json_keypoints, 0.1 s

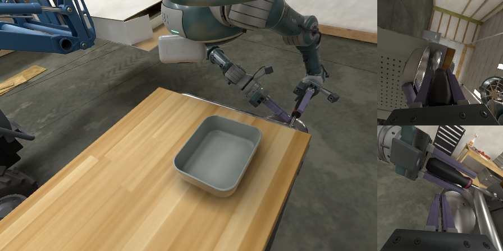R -101 269 843, -28 82 -50, 80 49 35, 5. L -86 310 898, 92 40 1, -15 32 94, 32. Camera 419 609 1395, -30 -66 -69, -84 53 -14
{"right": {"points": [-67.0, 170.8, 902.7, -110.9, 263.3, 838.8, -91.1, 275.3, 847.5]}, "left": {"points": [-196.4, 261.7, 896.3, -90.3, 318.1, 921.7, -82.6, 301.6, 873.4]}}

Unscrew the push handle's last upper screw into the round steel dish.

{"right": {"points": [-65.9, 171.1, 902.9, -107.8, 264.8, 840.0, -91.5, 274.7, 847.2]}, "left": {"points": [-192.4, 261.2, 894.7, -85.7, 316.4, 902.5, -79.1, 301.9, 890.4]}}
